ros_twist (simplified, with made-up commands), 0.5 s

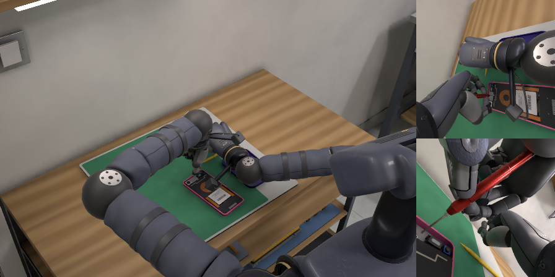R 718 37 835, 77 -5 -64, 62 31 72, 0, tips 35 65 102, 21 42 64, 5 40 64, -10 38 59, -22 38 55. L 590 114 848, -14 20 -97, -86 46 22, 0, tips 17 -36 107, 19 -57 108, 6 -45 63, -10 -43 56, -22 -42 51. Base. Camera -283 470 1796, 69 -31 -66, -39 -92 2

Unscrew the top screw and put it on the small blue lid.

right_twist: {linear: {x: 0.000, y: 0.000, z: 0.000}, angular: {x: 0.00, y: 0.00, z: 0.00}}
right_gripper: {position: 0.000}
right_thumb: {thumb_x: 0.000, thumb_y: 0.000, thumb_z: 0.000}
right_index: {index_x: 0.000, index_y: 0.000, index_z: 0.000}
right_middle: {middle_x: 0.000, middle_y: 0.000, middle_z: 0.000}
right_ring: {ring_x: 0.000, ring_y: 0.000, ring_z: 0.000}
right_little: {little_x: 0.000, little_y: 0.000, little_z: 0.000}
left_twist: {linear: {x: 0.007, y: -0.007, z: -0.001}, angular: {x: 0.00, y: 0.00, z: -1.84}}
left_gripper: {position: 0.000}
left_thumb: {thumb_x: 0.000, thumb_y: 0.000, thumb_z: 0.000}
left_index: {index_x: 0.000, index_y: 0.000, index_z: 0.000}
left_middle: {middle_x: 0.000, middle_y: 0.000, middle_z: 0.000}
left_ring: {ring_x: 0.000, ring_y: 0.000, ring_z: 0.000}
left_little: {little_x: 0.000, little_y: 0.000, little_z: 0.000}
cmd_vel: {linear: {x: 0.000, y: 0.000}, angular: {z: 0.000}}
